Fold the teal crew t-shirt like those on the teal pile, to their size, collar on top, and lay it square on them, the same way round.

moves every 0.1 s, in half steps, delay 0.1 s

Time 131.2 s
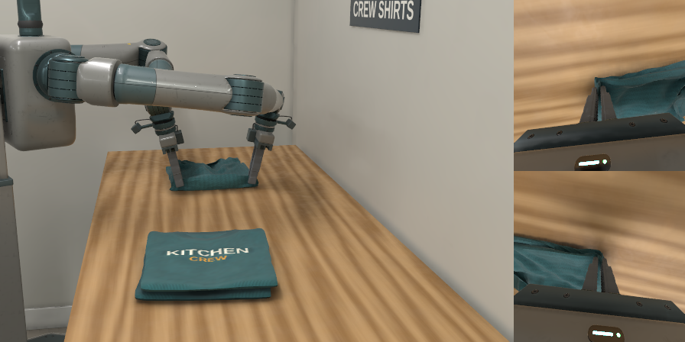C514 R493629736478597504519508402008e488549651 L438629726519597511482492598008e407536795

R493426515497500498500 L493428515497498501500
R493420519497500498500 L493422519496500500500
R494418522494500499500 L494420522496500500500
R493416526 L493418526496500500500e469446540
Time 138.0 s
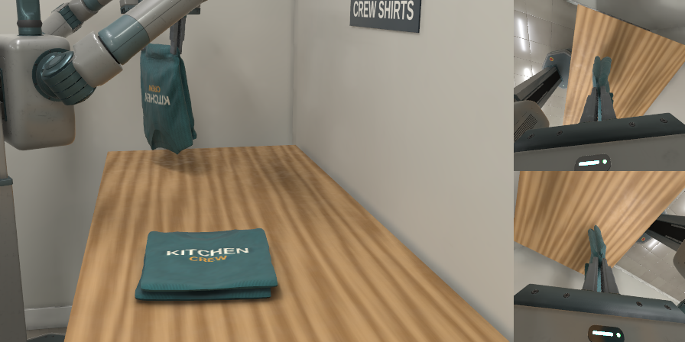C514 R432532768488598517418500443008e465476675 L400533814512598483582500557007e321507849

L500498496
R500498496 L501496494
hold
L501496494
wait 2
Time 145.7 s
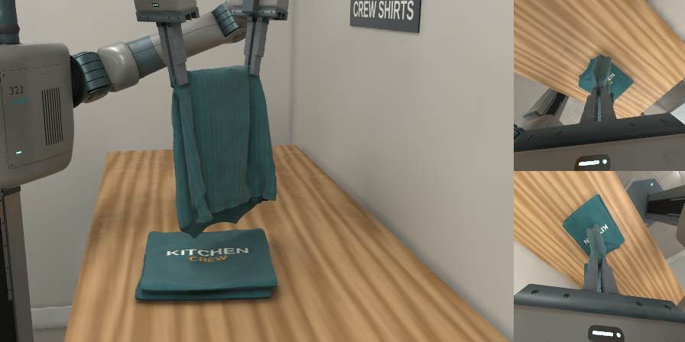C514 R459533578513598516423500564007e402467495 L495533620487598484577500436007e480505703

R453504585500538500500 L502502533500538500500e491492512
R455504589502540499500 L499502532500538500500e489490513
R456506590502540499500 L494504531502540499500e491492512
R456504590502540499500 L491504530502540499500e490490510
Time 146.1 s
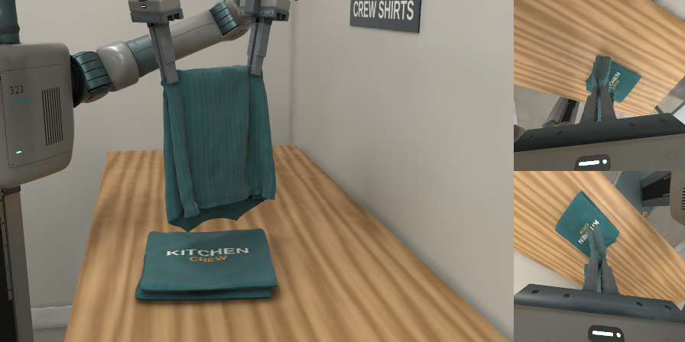C514 R453534591516598513438500578007e401458507 L496534626484598487563500422007e478503706

R457506592500540500500 L491504530502540499500e490490510
R457506592500538500500 L492506527500540500500e491494509
R460508590500538500500 L491506525500538500500e491492509
R464508588502536499500 L492508523500536500500e490490510
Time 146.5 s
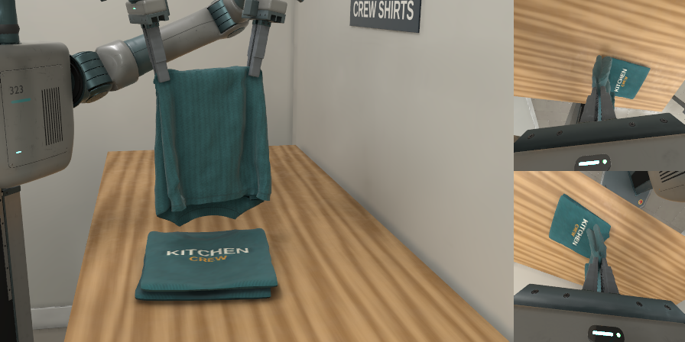C514 R447535605519598509455500589007e398451522 L495535630482598491545500411007e476502708

R467508585502536499500 L491508521500534500500e491492509
R468508579502534499500 L490508519500534500500e490492508
R471508575502530499500 L492506518500532500500e492492507
R472508570500528500500 L491508516500530500500e492492507
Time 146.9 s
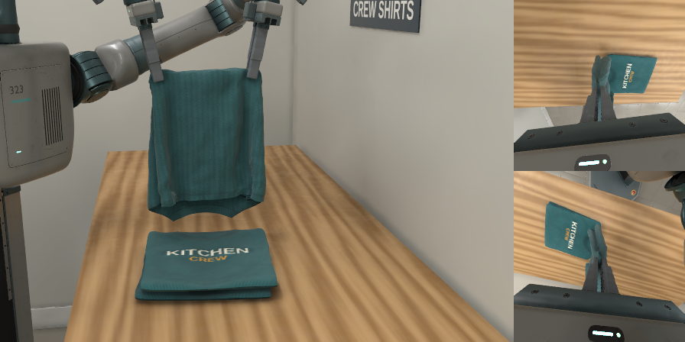C514 R442536618520598505473500596007e395446539 L495536634480598494528500404007e474500709

R477508563500526500500e499500573 L492506514500526500500
R480506554500522500500e513510557 L492506511502522499500
R486504537502516499500e518512533
Re514510517
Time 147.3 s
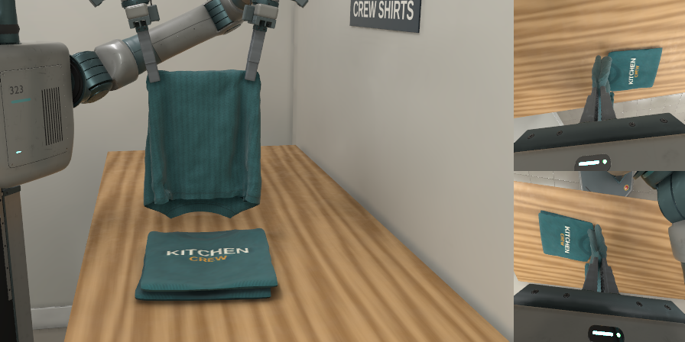C514 R439538628521598502486501599007e393445551 L494538636479598497515500401007e473499710

L497498499500504500500
hold
hold
R496498500
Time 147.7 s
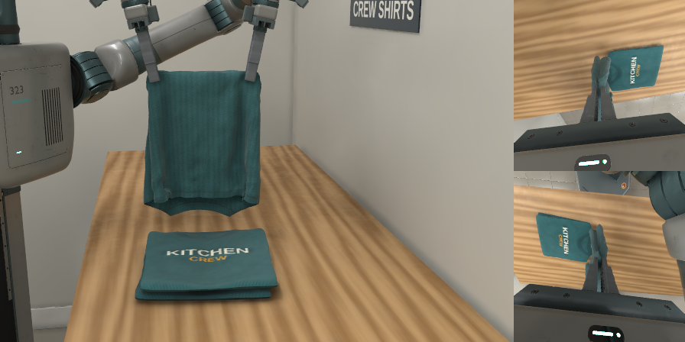C514 R438538630521598503488500599007e394445553 L494538636479598498512500401007e473500710

hold
hold
hold
hold
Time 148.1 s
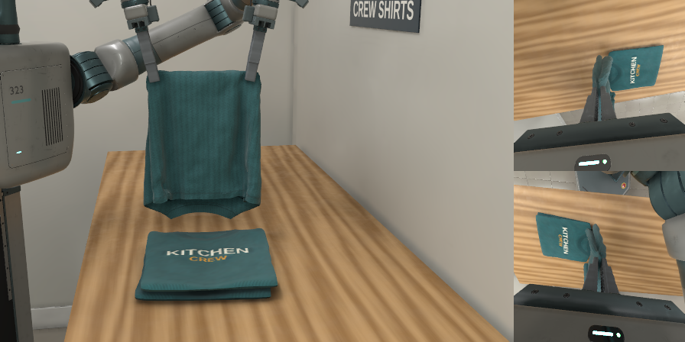C514 R438538630521598503488500599007e394445553 L494538637479598497512500401007e473500710

hold
hold
hold
hold
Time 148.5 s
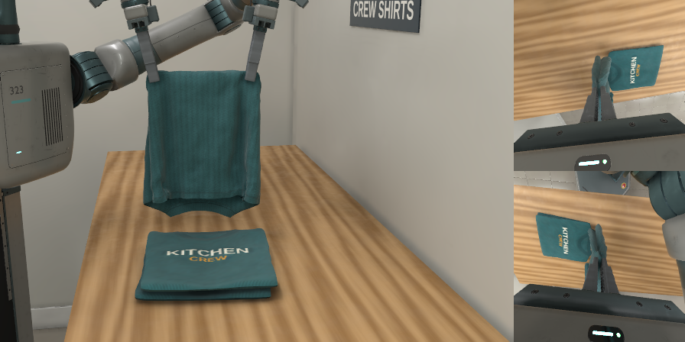C514 R438538630521598503488500599007e394445553 L494538637479598498512500401007e473500710

hold
hold
hold
hold
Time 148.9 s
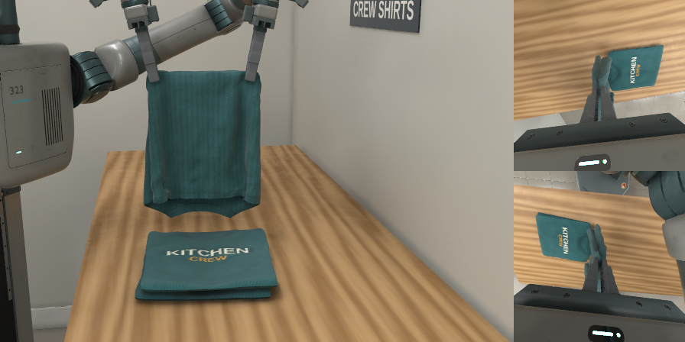C514 R438538630521598503488500599007e394445553 L494538637479598498512500401007e473500710

hold
hold
hold
hold
hold
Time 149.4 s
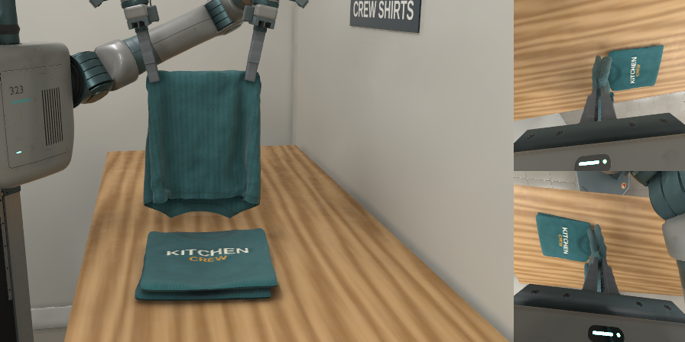C514 R438538630521598503488500599007e394445553 L494538637479598498512500401007e473500710

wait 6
R497506486 L498506488
R499514473 L499512473
R501522456498500501500 L502522458
R503528448 L502528446
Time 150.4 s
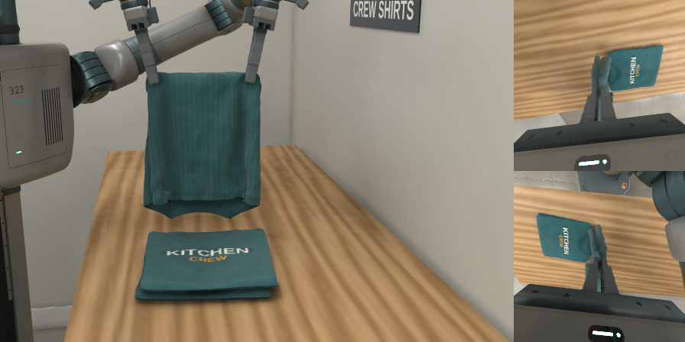C514 R438539628521598503488500599007e394445552 L494539635479598498512500401007e474500710

R504534441 L504534441
R503540439501500502500 L505538438502500499500
R503544435503500501500 L506544435e526502452
R504548432504500500500 L505548431502500499500
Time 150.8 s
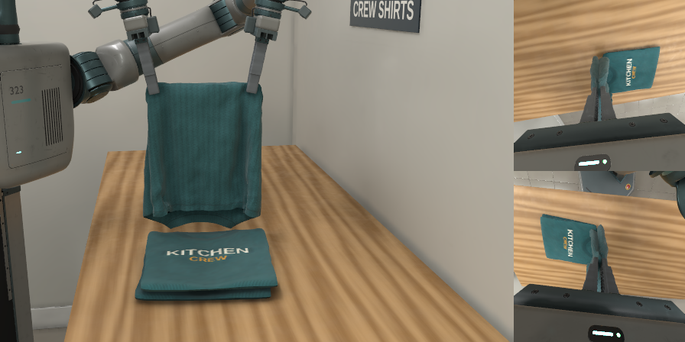C514 R440545619520598502488500599007e395446546 L495545626479598498512501401007e477500704

R504552429504500500500 L504552429503500501500
R504554429504500500500 L504554427504500500500
R504556429 L504556429504500500500
R504558432505502502500 L506558433504500500500
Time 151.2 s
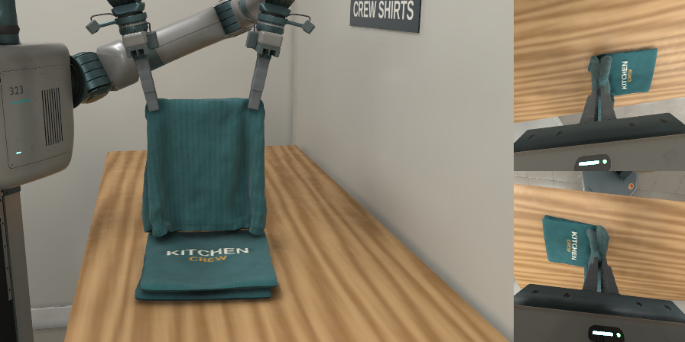C514 R441553609520598505487498599007e397447537 L496553616479598500512503401007e482501696

R503558435 L506558435
R502556437 L503556439503500501500e525514438
R502554442503500501500 L503554443503500501500
R502550449503500501500 L502550449
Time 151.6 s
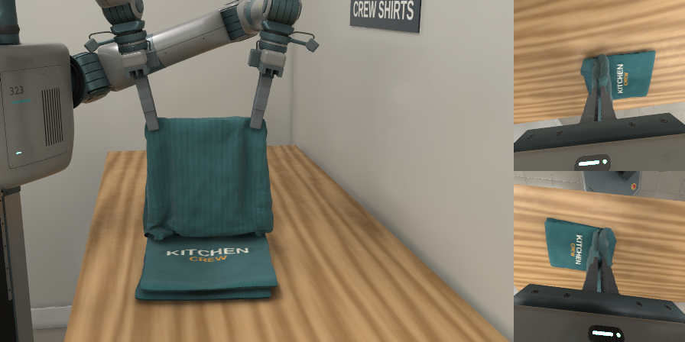C514 R442562599519598507488495599007e399450530 L498562606478598502512505401007e486503686

R501546456503500501500e514514472 L503544455503500501500
R502540462503500501500e513512477 L502538462
R500526475 L500526475502500499500
R499514485
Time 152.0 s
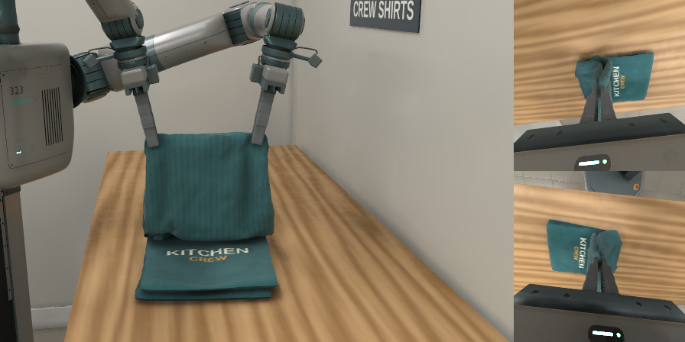C514 R443569592519598509488494599007e401452525 L498569599478597504512507401007e489505679

hold
hold
L497498499
hold
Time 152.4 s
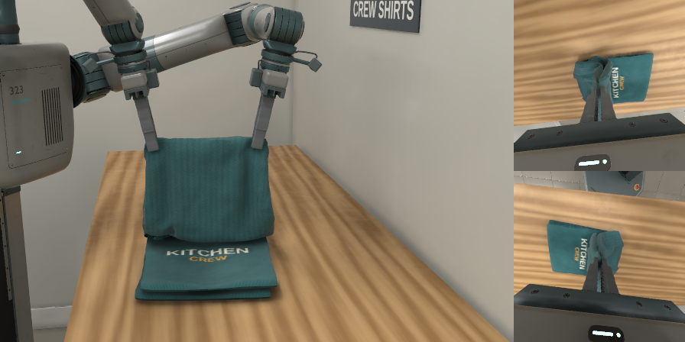C514 R443570591519598509488493599007e401452525 L498570598478598504512507401007e489506677

hold
hold
L496498497
L498498496
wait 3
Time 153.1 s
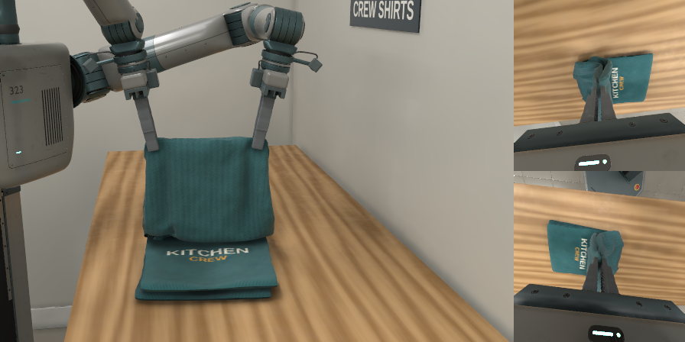C514 R443570591519598509488494599007e401452525 L499571598478598504512506401007e489506677

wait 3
R498508488502500499500 L498506488503502501500
R500518475504500500500 L500516475
R501530461 L501530461505502502500
R503538448507502501500 L503538451507500501500
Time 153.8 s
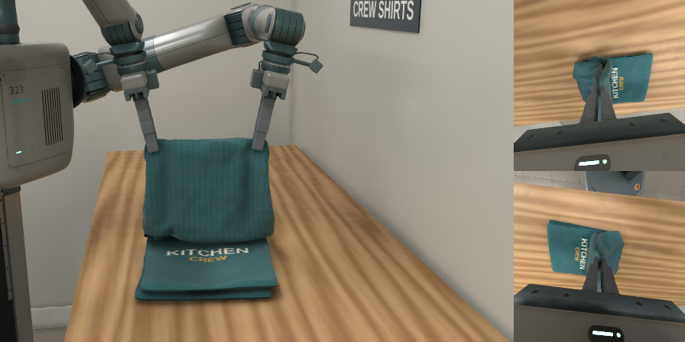C514 R443571590519598509487493599007e401453524 L499571597478597504512507401007e490506675

R505544443507502501500 L503544443507500501500
R505548438507502501500 L503546439507500501500
R503552435507500501500 L503550435507500501500
R504556432508500502500 L504554432507500501500e511526407
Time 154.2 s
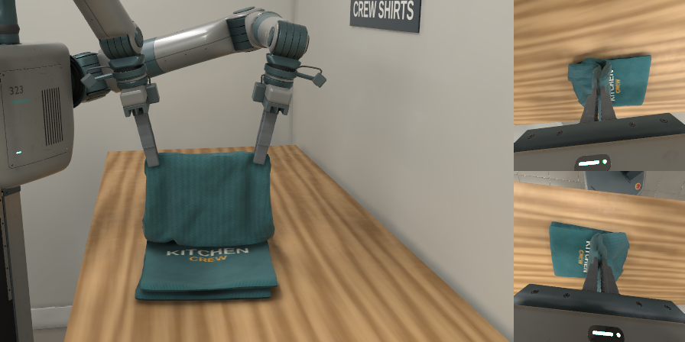C514 R444578582519597513488489599007e403456517 L500578589477597508512511401007e492509665

R504560427510500501500 L504558429509500500500e508528402
R505562426510502501500e517558415 L505562426509500500500e506532399
R504562425509502500500e519578394 L504564425507500501500e500540395
R504564425507502501500e518604371 L504564425507500501500
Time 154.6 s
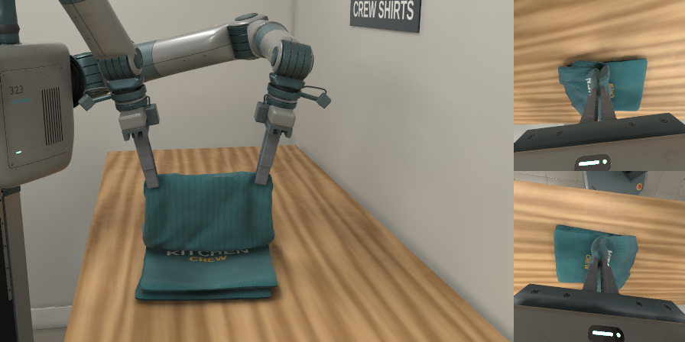C514 R445587572518597517488484598007e405462507 L501587579476596512512516402007e494513652

R505564426507500501500e512624359 L505562426507500501500
R506564428505500502500e504636358 L504562429507500501500
R505560431505500502500e492640365 L505560434
R506558435505500502500e485640376 L505556438504500500500
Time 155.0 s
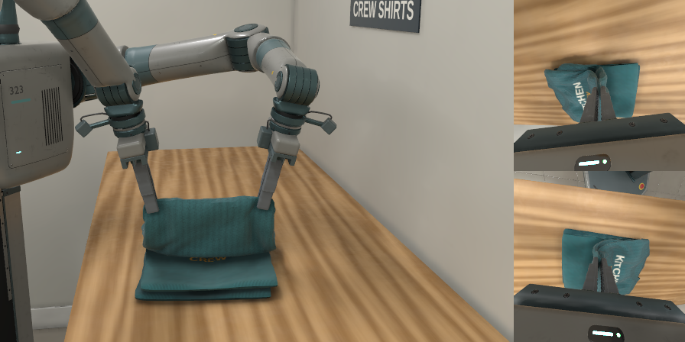C514 R447597561517596521488480597007e407478487 L502597567475595517512520403007e493519637

R504554441505502502500 L505552443504502500500
R504550445504502500500 L505548447504502500500
R505544451504502500500e475578438 L504544452504500500500
R503538460504500500500e474578444 L503538460504500500500
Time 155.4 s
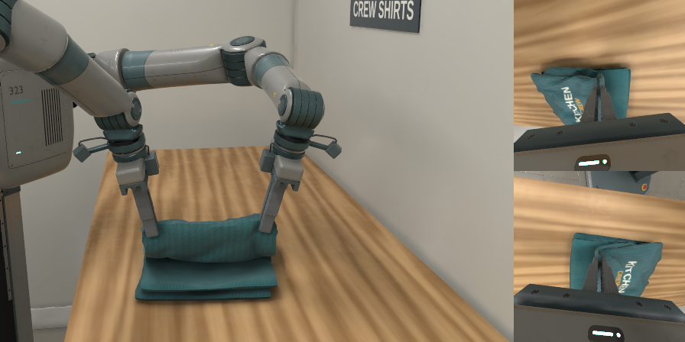C514 R448605551516596524489477597007e404496471 L503605558475595519511523403007e491526624

R501526472e480560459 L502526474
Re489540476
hold
R499500503
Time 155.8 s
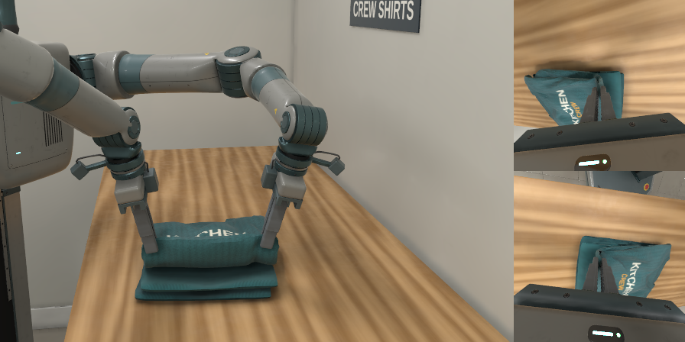C514 R448610545516595526489475596007e400505463 L504610552475594521511525404007e489530616

hold
hold
hold
hold
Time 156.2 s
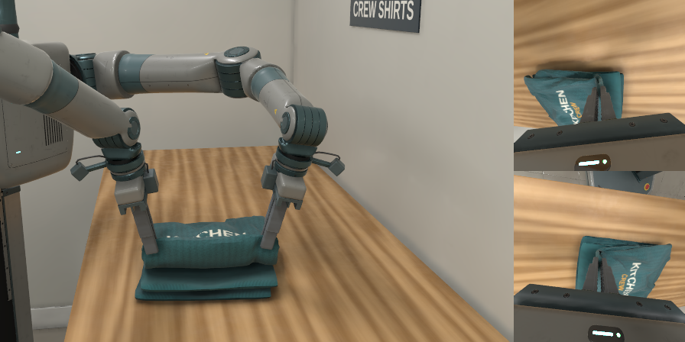C514 R448611545516595526489475596007e400506463 L504611552475594521511525404007e488530615

L497498504
R500498504 L498498505
hold
hold
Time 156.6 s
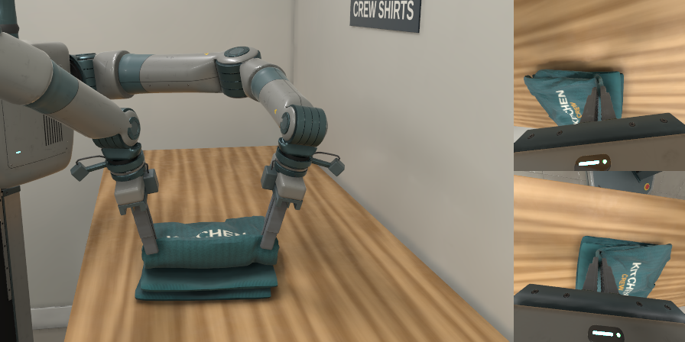C514 R448611545516595526489475596007e400506463 L504611552475594521511525404007e489530616

hold
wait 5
R498504496501500502500 L499502494502500499500
R499510489505500504500 L500508484505502497500
R501518481507500505500 L500514475507502496500
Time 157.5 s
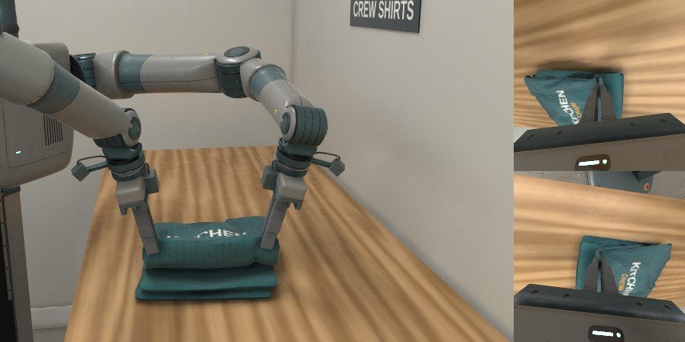C514 R448611545516595526489475596007e401506463 L504611552475594522511525404007e489530616

R500522475508498507500 L502520470510502492500
R500526475511498508500 L503524469511502492500
R500530479511498508500 L503528473513504491500
R500532484512498509500 L502532478511504492500
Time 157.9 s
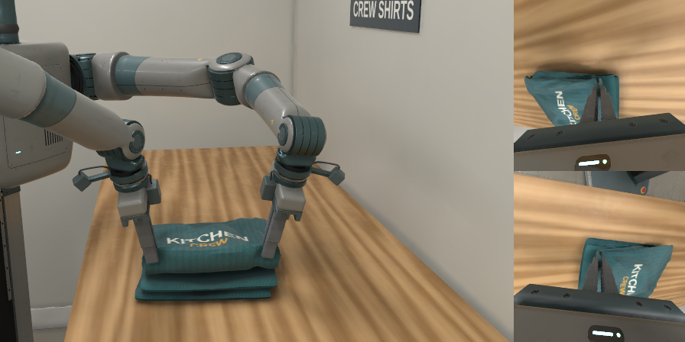C514 R449614541512594531489470595007e398510460 L504614547478594527511530405007e485533607

R499532487511498508500 L501532481511504492500
R500530491509498509500 L500530488511504492500
R499526494508500507500 L500528491511502494500
L498520496507502496500
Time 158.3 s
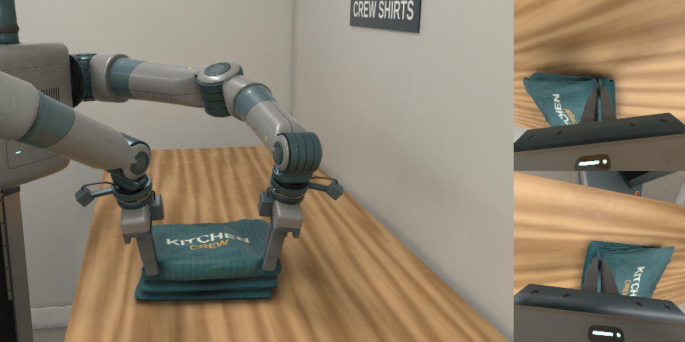C514 R449619539508593537489464593007e396517457 L505619544482593533511535407007e479538598

R498510501
hold
hold
hold
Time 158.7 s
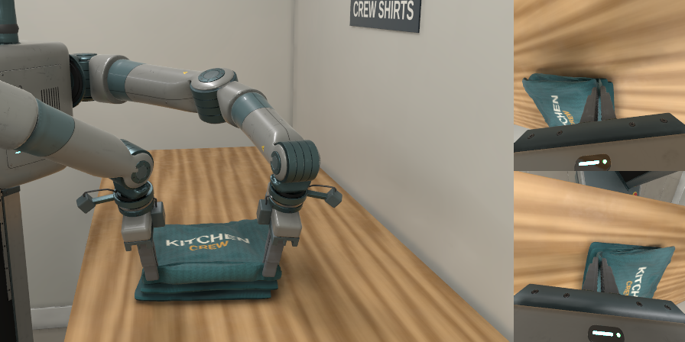C514 R449621539506592538490462592007e396519456 L505621543483592535510537408007e477540593

hold
hold
hold
hold
L498498505
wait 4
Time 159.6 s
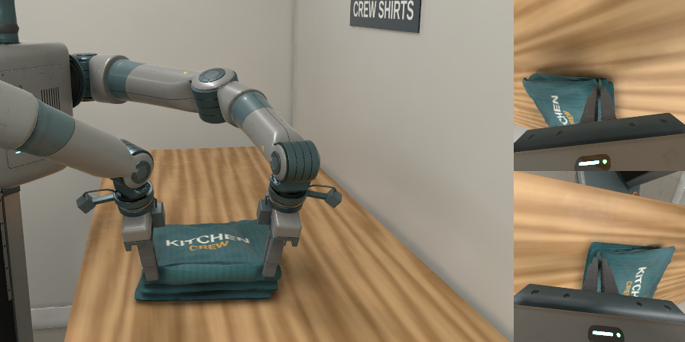C514 R449621539506592538490463592007e396520456 L505621544484592535510537408007e477540594

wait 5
R500498500500498500507 L498498501499500498508
R499498498497498499515 L499498498498500496515
R500498496 L498498496497500495500
R500498496497500499507 L499498494497502495508
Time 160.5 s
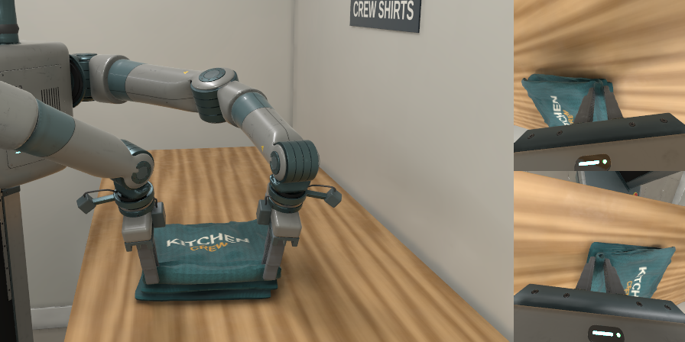C514 R449621538506592538489463592022e396520456 L505621543484592535511537408022e477540594

R502498495 L499498494495502496500
R501498493497500499504 L498498492495502496504
R501496490 L500496491495502496500
R500494488495498498503 L500494488493500495500
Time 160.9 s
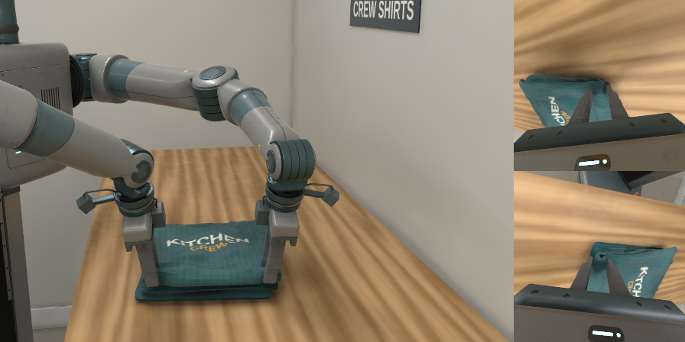C514 R449621537507593537489464593033e395519456 L505621542487593533511535407034e477539594

R501490486493500499500e499484503 L501488486493500495500
R502484483492500498500e497480504 L500484484491500496505
R501478481492500498500e495478503 L499478482491500496500
R501474481492500498506e491478500 L499474482489500497503
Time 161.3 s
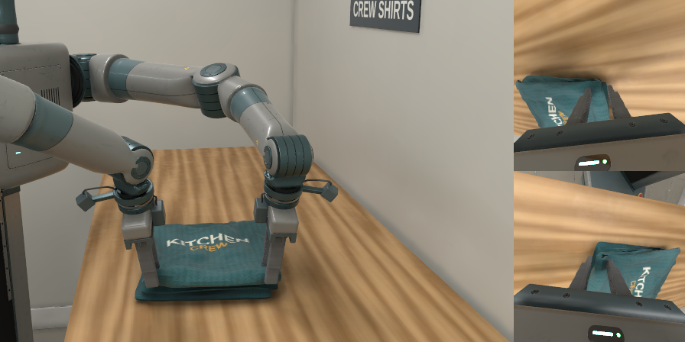C514 R450620534507594534489467594036e395517456 L506620539489595530511531406039e478538595

R502472483490500499500 L499472487488500495500
R500470488490500499504 L500468491486502496504
R501464493487500498500 L501464497486502496500
R501458497485500497505 L500460500485500497505
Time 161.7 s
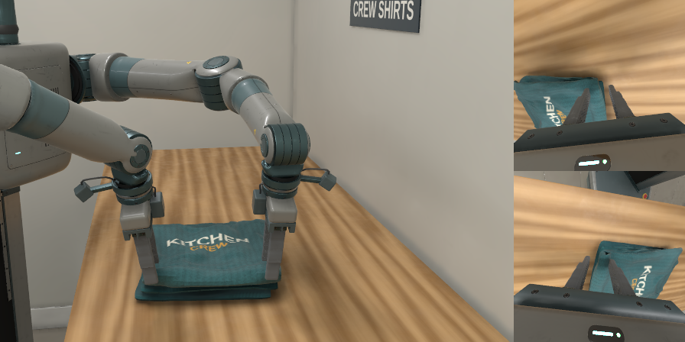C514 R450616532508595530488471595046e394513456 L506616536492597524512525404046e479534597

R499454498482500496500 L498452501483500498500
R499448498482500496504 L498446501482500496504
R499442498482500496500 L497440504482500496500
R500436500482500496505e504440528 L497436504482500496505
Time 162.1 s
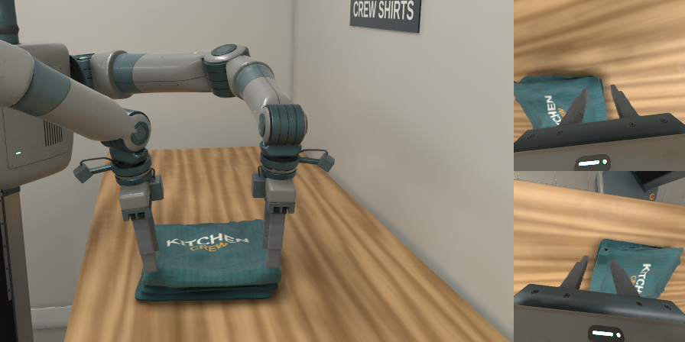C514 R450609531510597521488480597055e394506459 L506609536493598516512517402055e483528604

R498432501482500496500e503436530 L497432504482500496500
R499432503483500498500e503438530 L499430503483500498500
R496448502487500498500e502456524 L497446504487500498500
R496468502
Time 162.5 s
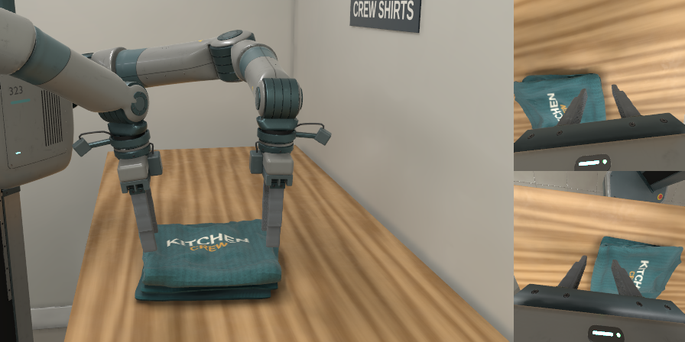C514 R450599531512599512488489599060e394497463 L506599536495600507512508401060e486521612

R498486501
hold
hold
L499498503
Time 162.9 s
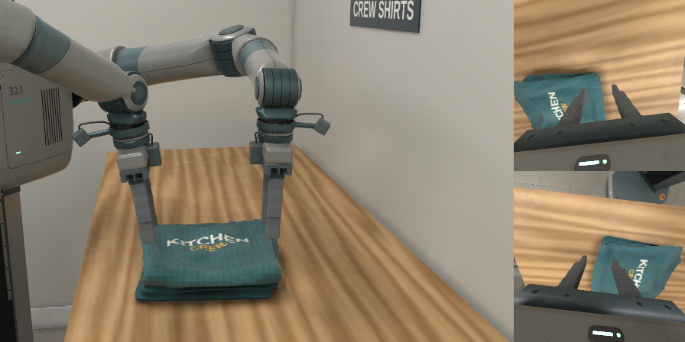C514 R450597530512599510488491599060e394493464 L506597536496600505512505401060e487519615

R497498504
hold
R497498504
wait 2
R497482506498500501510 L500482512498500501511
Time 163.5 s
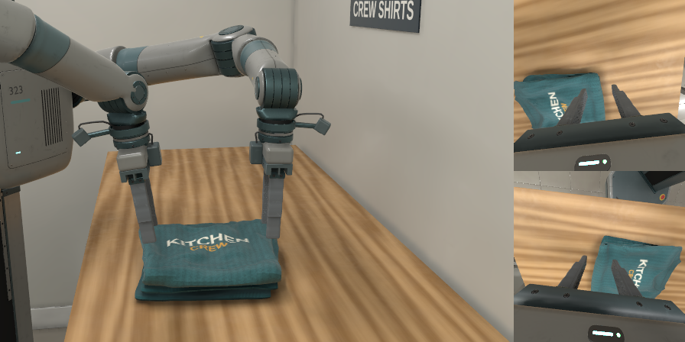C514 R450597531512599510488491599060e394493464 L506597536496600505512505401060e487519615

R495466512496500500524 L500464521496500502525
R493446515493500499500 L502442533496500500500e507466537
R491432521491500500517 L502428542494500501518e508458548
R492422523488500500500 L504418548494500501500e507452558
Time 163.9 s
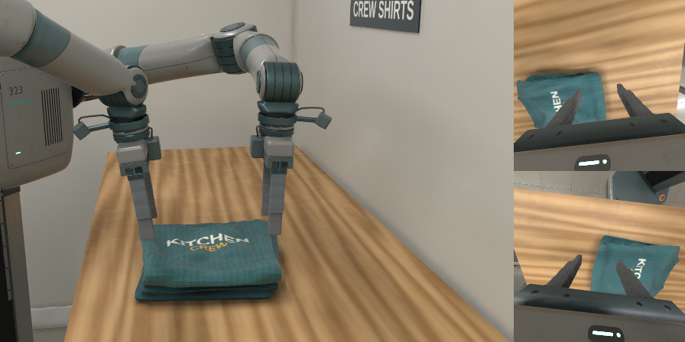C514 R450593531512599509488493599084e393490466 L506593538495600504512504401085e487516618

R491416525489500501512 L504412553494500501511
R492410527489500501500 L504410557495500503500
R493408529492500502506 L502408563495500503506
R491408530495500503500e490448535 L502408565
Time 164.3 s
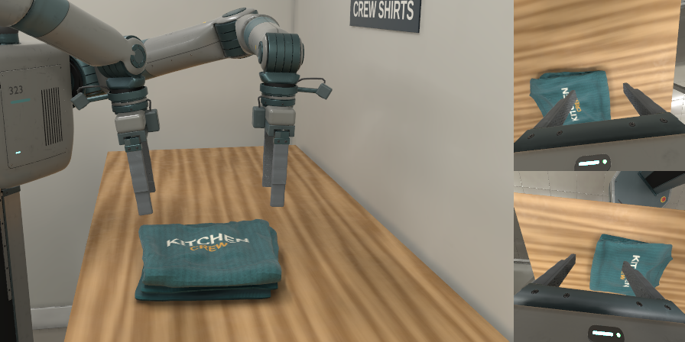C514 R449581535512599503488498599113e392482471 L507581545495600500512501401114e488508628

R490410533497500504505 L503410567497500504505
R490414533498500505500 L501414564
R492420532500500504504 L500422562500500504503
R493430529500500504500 L500432555500500504500
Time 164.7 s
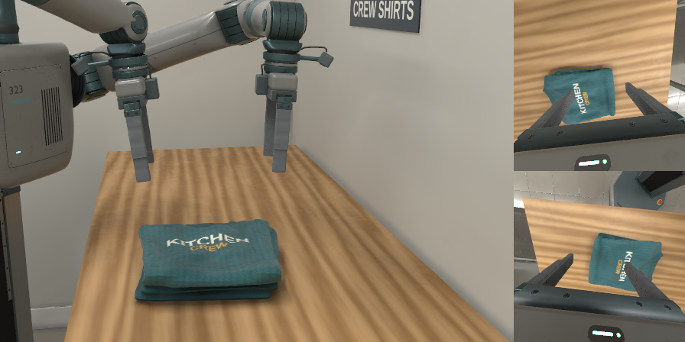C514 R448567539511599501488500599124e390474476 L508567555494600498512499401125e489502638

R495440523 L499444548
R493458517 L498460533
L497478520
hold
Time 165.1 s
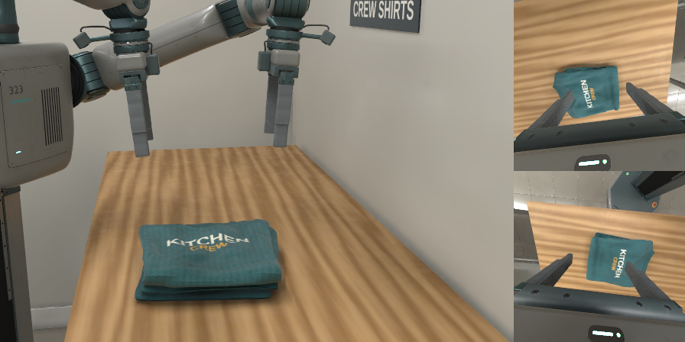C514 R447558543509600501488500599128e389470479 L508558563492600498512499401128e488498645

hold
hold
hold
hold
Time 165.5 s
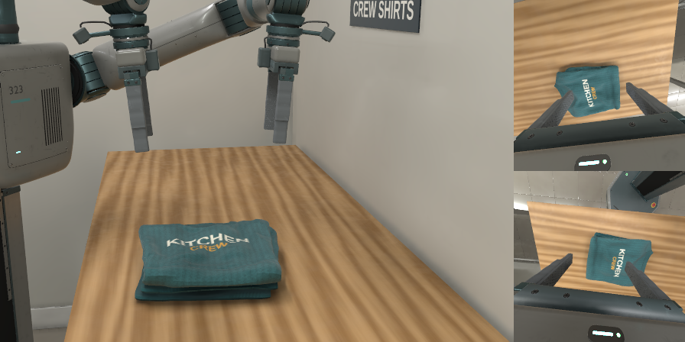C514 R447557543509600501488500599128e388469479 L508557563491600499512500401128e488497646

hold
L498498501
R499500498
hold
L497498499
R498498501
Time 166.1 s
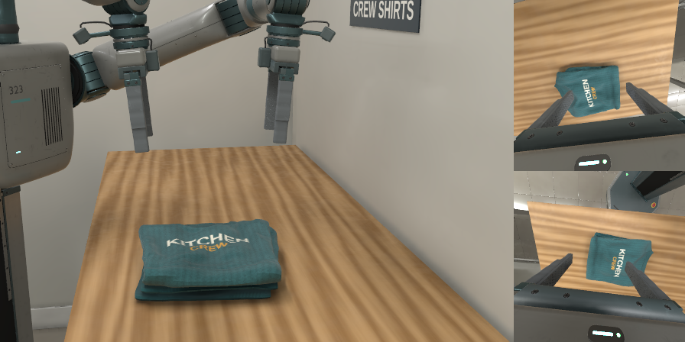C514 R447557543509600501488500599128e388469479 L508557563491600499512500401128e488497646

hold
hold
R483510523498500501493 L505514518500500500494
R469526547499500503483 L513532532501500497485e506514524
R454542571e537486546 L522552549e511524542
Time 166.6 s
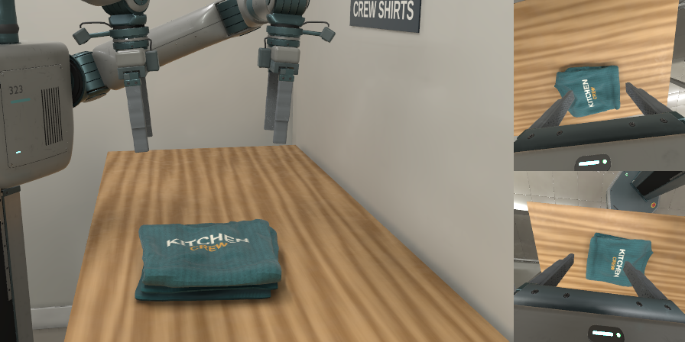C514 R446557544508600501488500599111e388469479 L508558564492600499512500401114e488497646

R448554588500500504489e546484559 L528564560500500496490
R443566595498500505500 L529576566500500496500
R438578600498500505487 L529586569502500495488
R439588602498500505500 L529596569502500495500
